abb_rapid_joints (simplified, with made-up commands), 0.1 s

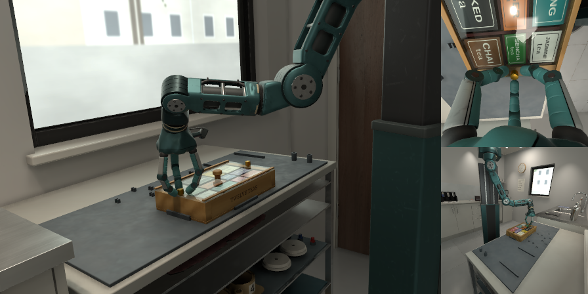R joints -71 19 79 -39 -90 -103, 282 372 79, -1 -1 -100, -99 16 1, 24, tips 0 -21 152, 18 10 152, -18 10 153. Torso joints 788. Base. Camera -572 655 381, 88 -41 -22, -43 -90 -6
MoveAbsJ [-70.7,18.9,78.6,-38.7,-89.6,-103.0], v10, fine, tool0;
g_MoveTo 24.4;
Set_thumb [0.0,-20.6,151.8];
Set_index [17.9,10.3,152.2];
Set_middle [-17.6,10.2,152.6];
Set_torso [788.3];
Set_base [0.0,0.0,0.0];

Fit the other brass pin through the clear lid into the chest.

MoveAbsJ [-70.7,18.9,80.1,-38.7,-90.8,-103.9], v60, fine, tool0;
g_MoveTo 42.3;
Set_thumb [0.0,-33.8,151.9];
Set_index [26.9,15.3,152.3];
Set_middle [-26.1,15.2,152.6];
